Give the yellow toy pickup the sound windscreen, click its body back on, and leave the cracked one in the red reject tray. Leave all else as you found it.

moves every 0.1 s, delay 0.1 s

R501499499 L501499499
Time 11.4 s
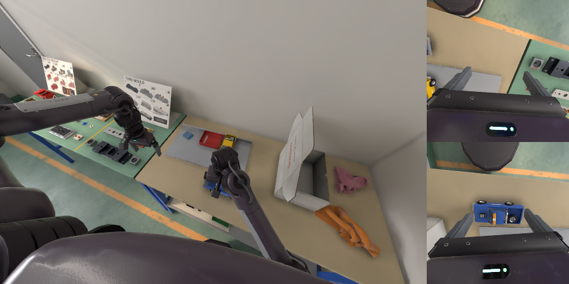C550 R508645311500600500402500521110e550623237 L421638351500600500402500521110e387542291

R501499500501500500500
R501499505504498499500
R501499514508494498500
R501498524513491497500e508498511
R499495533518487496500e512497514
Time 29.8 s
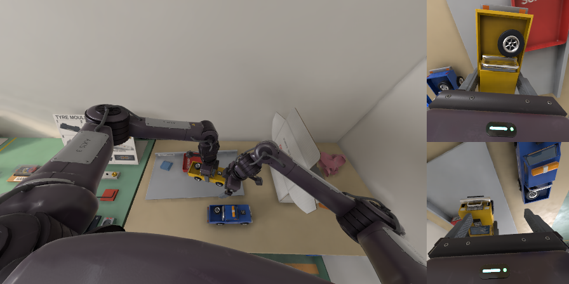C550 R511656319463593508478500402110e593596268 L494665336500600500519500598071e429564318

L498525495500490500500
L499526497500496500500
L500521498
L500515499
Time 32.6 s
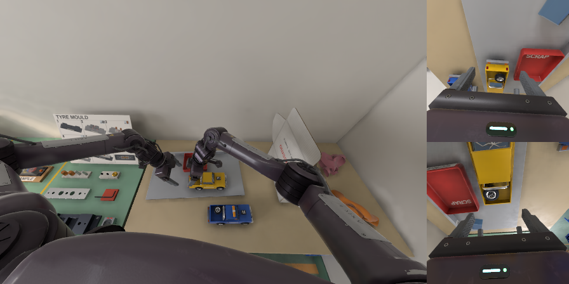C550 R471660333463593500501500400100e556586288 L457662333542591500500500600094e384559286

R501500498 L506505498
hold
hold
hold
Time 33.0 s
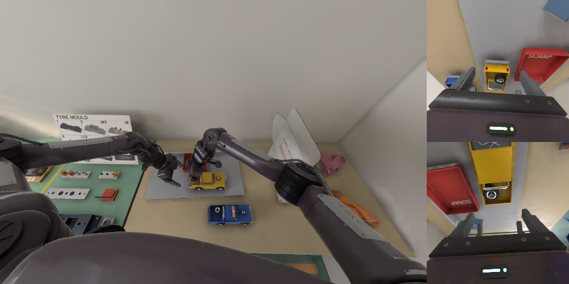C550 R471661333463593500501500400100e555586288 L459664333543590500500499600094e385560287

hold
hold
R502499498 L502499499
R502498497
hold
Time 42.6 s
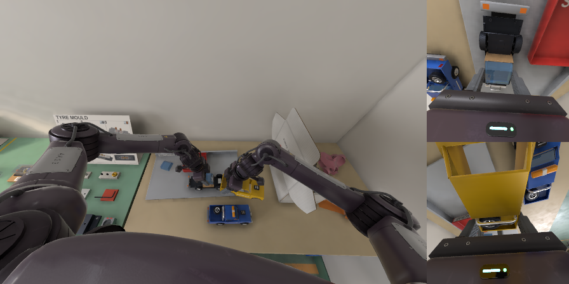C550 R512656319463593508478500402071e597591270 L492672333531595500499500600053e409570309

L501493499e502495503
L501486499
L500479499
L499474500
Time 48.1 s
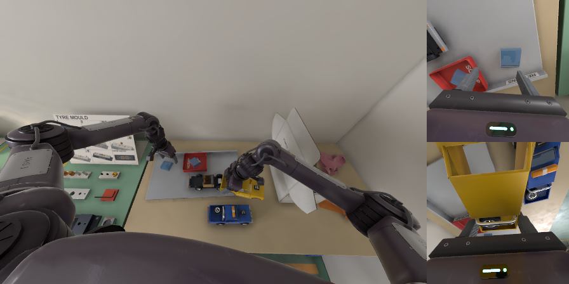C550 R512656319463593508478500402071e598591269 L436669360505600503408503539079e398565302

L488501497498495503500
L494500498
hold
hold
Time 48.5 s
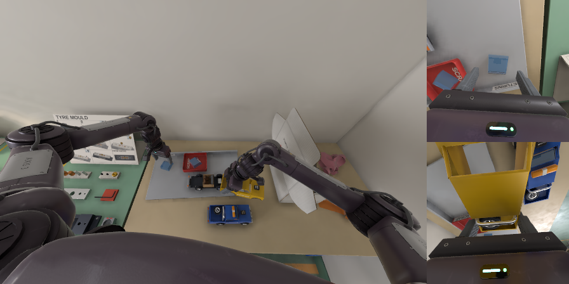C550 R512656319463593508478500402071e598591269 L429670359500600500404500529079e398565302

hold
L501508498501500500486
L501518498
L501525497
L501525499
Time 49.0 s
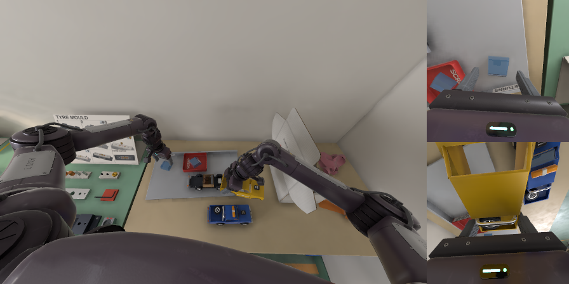C550 R512656319463593508478500402071e598591270 L430676359500600500404500530066e400569302

L501521499
L500514498
L500506498
L500501498
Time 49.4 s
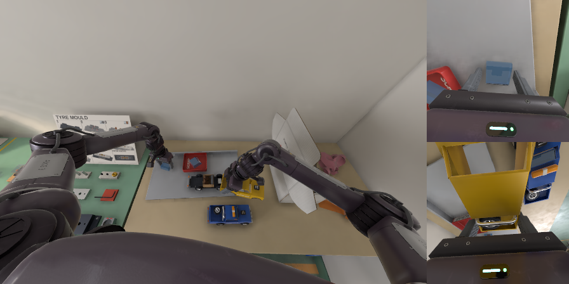C550 R512656319463593508478500402071e598591269 L429684358500600500404500530065e402572303

L501499499
L501499499500500500484
hold
hold
hold
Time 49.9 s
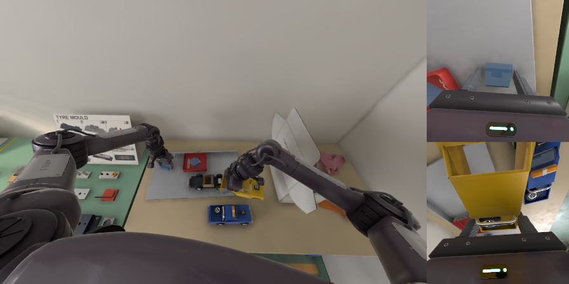C550 R512656319463593508478500402071e598591269 L429685358500600500404500530065e402572303

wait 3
L501498499500500500494
hold
L501499499
hold
hold
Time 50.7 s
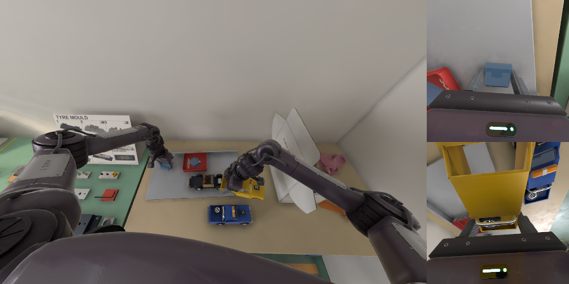C550 R512656319463593508478500402071e598591269 L430685359500600500404500530054e403572303

hold
L500489499
L500478499
L500465498e491482499
L501456497
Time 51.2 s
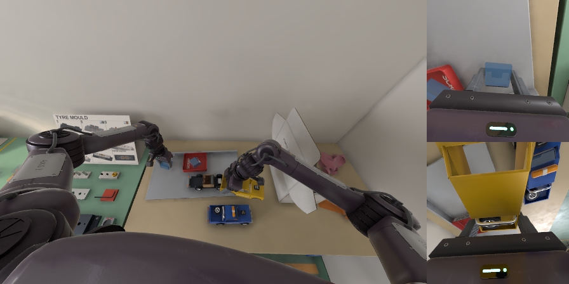C550 R512656319463593508478500402071e598591269 L430678358500600500404500530054e399568302

L506455496500503500500
L512463493500507500500
L524477489500514500500
L535490485501520500500
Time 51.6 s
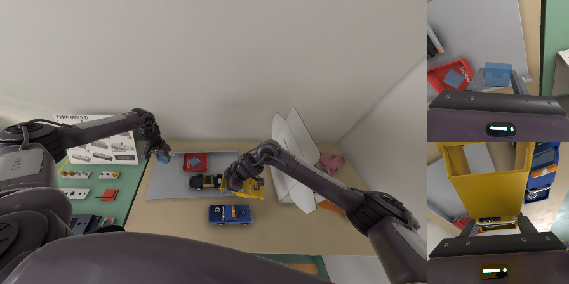C550 R512656319463593508478500402071e598591269 L432662357501600501406500535054e395562300

L542498482501524500500
L544501480501526499500e514502512
L544502480501526499500e516502513
L544501480502526499500e517502513
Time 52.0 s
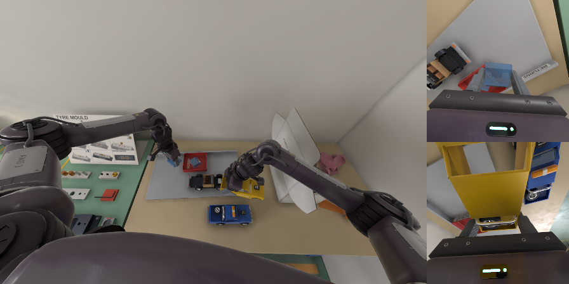C550 R512656319463593508478500402071e598591269 L451661349502600502427500568054e400562304

L544501480502526499500
L544502480502526500500
L544502480502526500500
L543501481502525500500
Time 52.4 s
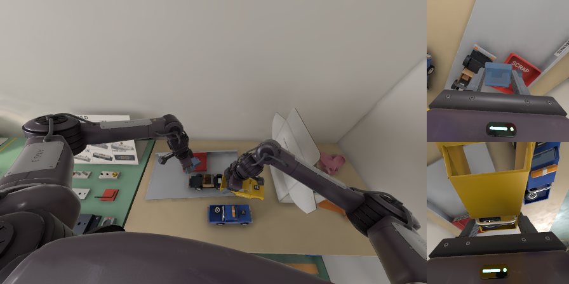C550 R512655319463593508478500402071e598591270 L468661342503600504455498589054e406563308

L539501482502523500500
L534502484501520500500
L526504488501515500500e522503509
L519507491501510500500e518502507
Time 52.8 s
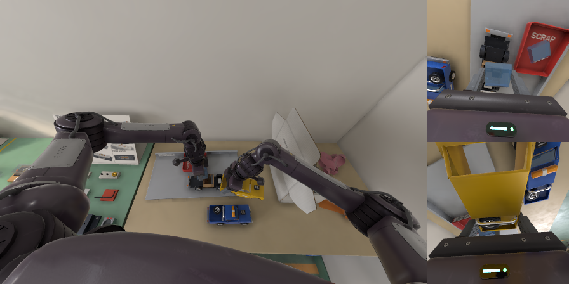C550 R512655319463593508478500402071e597591270 L485662335505600505489496599054e416565314

L511508495501506500500
L504508498
hold
L500501498
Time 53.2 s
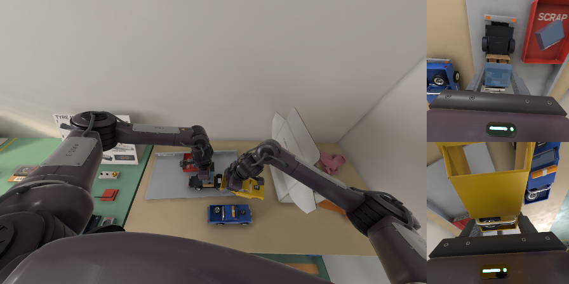C550 R512655319463592508478500402071e597591270 L491666333505600505500495600054e421566315

hold
hold
hold
L500501500
L500503500
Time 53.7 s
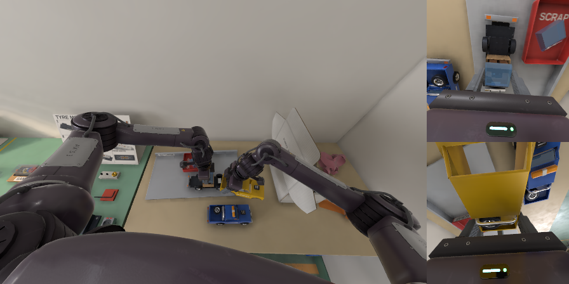C550 R512655319463592508478500402071e597591270 L491667333505600505499495600054e421567315

L501504500
L501504499
L500505499
L500505499
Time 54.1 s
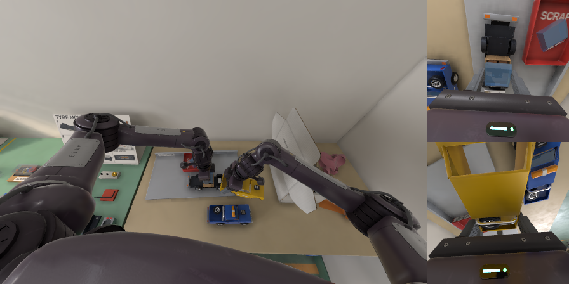C550 R512655319463593508478500402071e597591270 L491668333505600505499495600054e422568315

L500505499
L500504499
L500503500
L500502500500500499500
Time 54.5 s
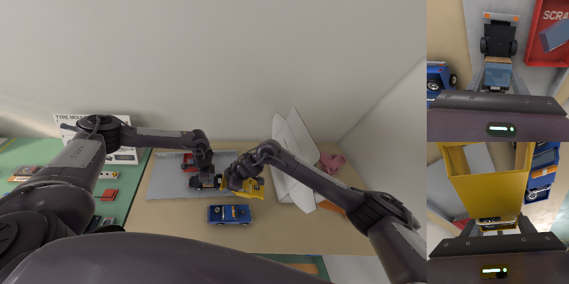C550 R512655319463593508478500402071e597591270 L491671333505600505499495600054e423569315

hold
L498499499
L498499499
L499499498
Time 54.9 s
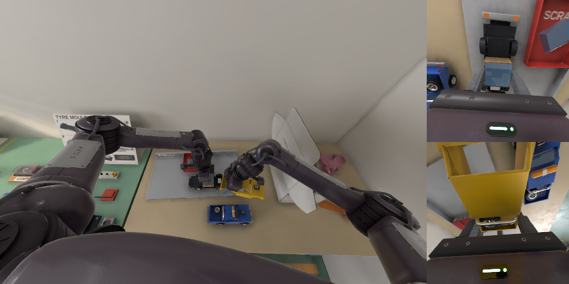C550 R512655319463592508478500402071e597591270 L491671333506600505499495600054e422569315

L500500497499500501500
L500502498497500504500
L501502499495500505500
L501501499496500504500
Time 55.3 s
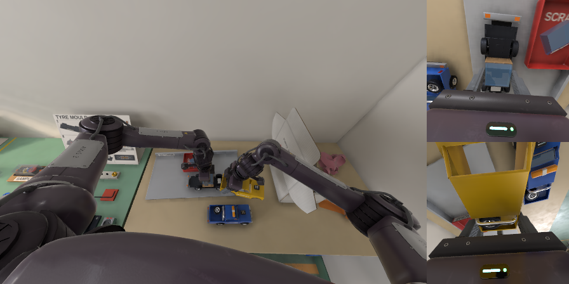C550 R512655319463593508478500402071e597591270 L491672333502600502500498600054e424570315

hold
hold
hold
hold
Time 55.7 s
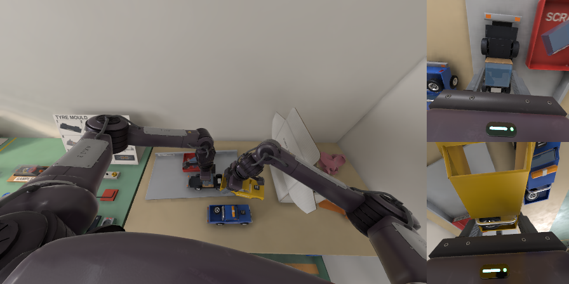C550 R512655319463592508478500402071e597591270 L491672333500600499500501600054e427570316

hold
L499500499
L499501499
hold
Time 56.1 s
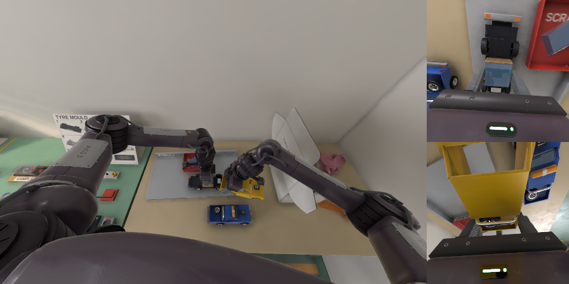C550 R512655319463592508478500402071e597591270 L490672333500600499500501600054e427570316

hold
L500500499500500500516
hold
hold
hold
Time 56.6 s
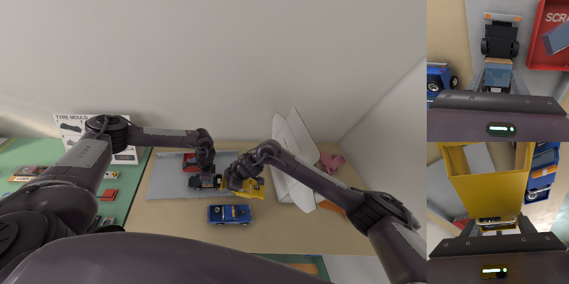C550 R512655319463592508478500402071e597591270 L491672333500600500500500600054e427570316

L500500499
hold
L500497499
L500491499
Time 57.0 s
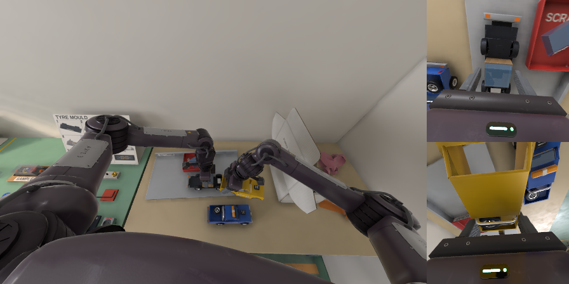C550 R512655319463592508478500402071e597591270 L491672333500600499500501600070e427570316

L498485499
L492483499500500499500
R498499499 L483484498500500498500
R490499502500498500500 L469483499500500496500
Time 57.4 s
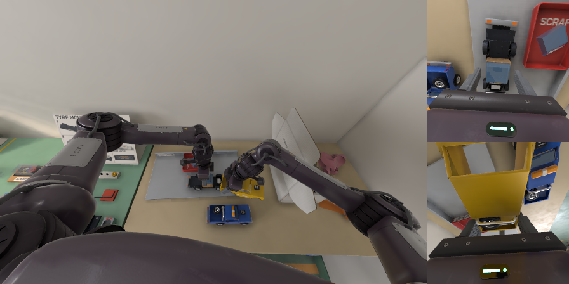C550 R512655319463592508478500402071e597591269 L488667333501600500500500600070e423567316

R478499506500496500500 L457484499500500494510e451486480
R461499511500494499500 L450490499500500493500e448486473
R449500516500493499500 L450497499500500493500e452490469
R444499518500492499500 L458502499500500493500e463494471
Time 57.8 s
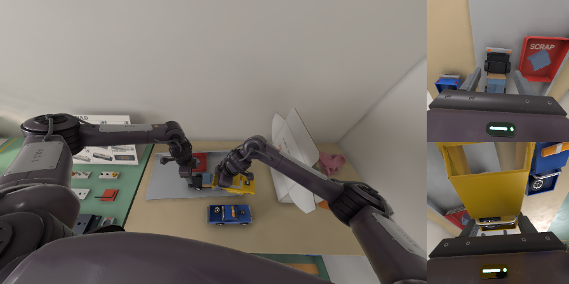C550 R497656324463593505487499401071e583591279 L467662333511599500500500600070e399561304

R445499517500491500500 L468503499500500494500
R452500515501492500500 L480502499
R462503512501494500500 L490501498500500499500
R474511508502496501500 L497500498
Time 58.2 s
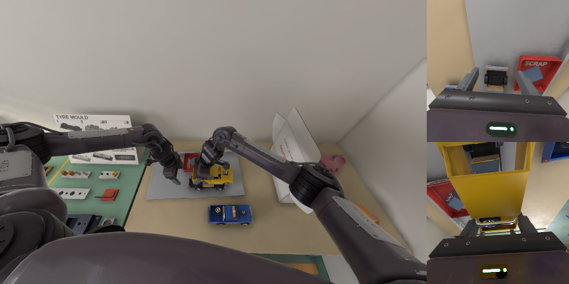C550 R477656330463593500498499400071e566587287 L458663333517599500500500600080e392560296

R484520504503498501500
R493524500503499500500
R499524498503500500500
R501518498503500500500 L500499499
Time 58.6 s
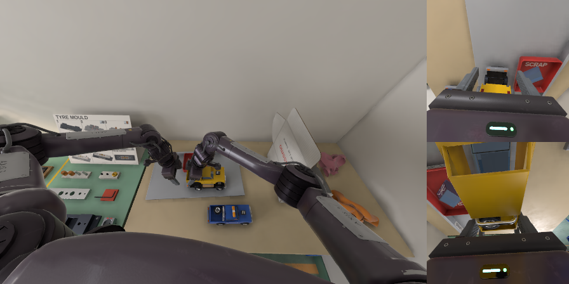C550 R470665332463593502501503400071e555587287 L457663333517598500500500600080e391560295

R502511498
R501504499
hold
hold
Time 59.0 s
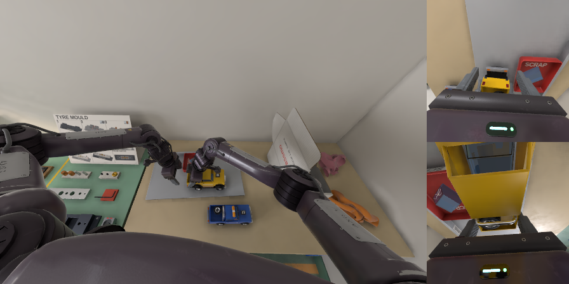C550 R470670333462593504501505400071e555590286 L456663333517598500500500600080e391560295

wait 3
L502499498
R502499498
hold
L501499499
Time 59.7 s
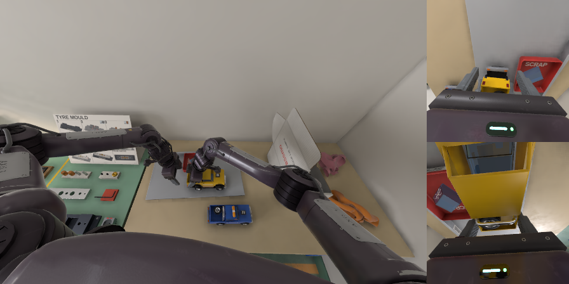C550 R471670332463593504501504400071e555590286 L457663333517598500500500600080e391560295

hold
hold
R500500498
R500501498501500500500
R501503498
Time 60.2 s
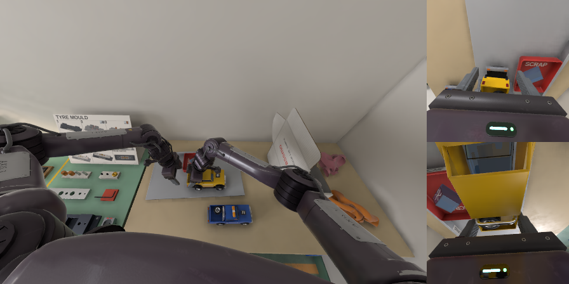C550 R470670332463593504501505400071e555590286 L457663333517598500500500600080e391560295

R502504499
R501503499
R500501500
R501501500
